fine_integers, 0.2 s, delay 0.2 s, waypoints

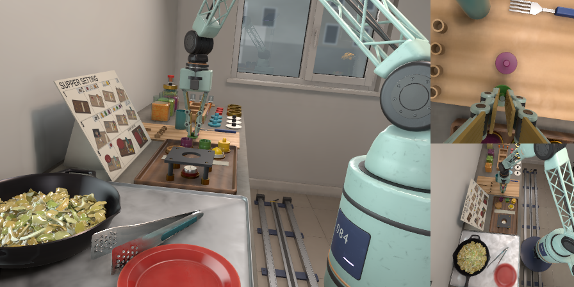R 423 -691 52, 0 0 -100, -97 24 0, 13. Base. Camera 596 599 385, -20 -94 -28, -98 18 9
42330,-69082,5187,19404,-24706,-98,1258,0,0,0

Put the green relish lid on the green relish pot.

41162,-64680,10020,19348,-24766,-63,883,-3,-16,1
